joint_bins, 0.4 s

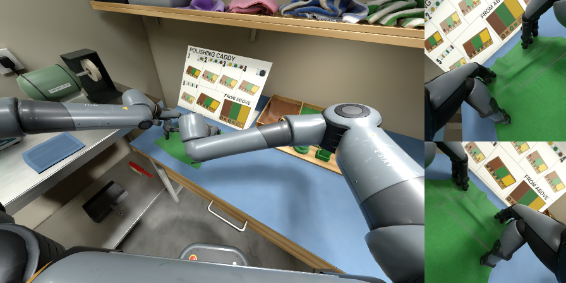R joints 83 30 -88 111 48 -94 119, 518 66 838, 2 0 -100, 95 -31 2, 96, tips 18 -8 122, 29 106 123, 6 107 125, -18 107 121. L joints 84 83 -100 116 77 -28 25, 590 214 837, 0 -2 -100, -83 56 -2, 96, tips 17 8 123, 29 -106 123, 6 -103 125, -18 -107 121. Torso joints 545. Base. Head 5 49. Camera 129 7 1297, 66 5 -75, 8 -100 0

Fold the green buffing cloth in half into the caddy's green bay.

130 130 132 129 131 126 125 254 127 127 129 128 126 129 128 127 128 128 125 128 130 131 130 129 133 127 125 255 127 130 128 128 130 129 128 128 128 128 130 128 128 128 128 128 128 128
